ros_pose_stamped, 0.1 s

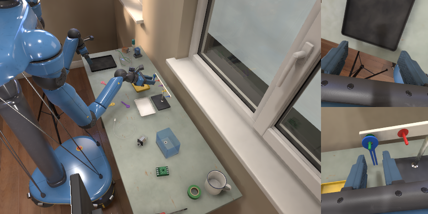R 623 -7 113, 89 -4 -46, -5 -100 0, 32. L 343 424 101, 27 21 -94, 1 -98 -21, 94. Base. Camera 88 -947 1007, 38 58 -72, 87 -50 6
right_pose: {position: {x: 0.6229, y: -0.0073, z: 0.1132}, orientation: {x: 0.854, y: -0.021, z: 0.519, w: 0.010}}
right_gripper: {position: 0.0318}
left_pose: {position: {x: 0.3434, y: 0.4243, z: 0.1012}, orientation: {x: -0.985, y: 0.012, z: -0.135, w: 0.107}}
left_gripper: {position: 0.0940}
base: {forward: 0.0000, left: 0.0000, turn_left: 0.000}

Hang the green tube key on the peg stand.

right_pose: {position: {x: 0.6057, y: -0.0046, z: 0.1184}, orientation: {x: 0.854, y: -0.020, z: 0.519, w: 0.010}}
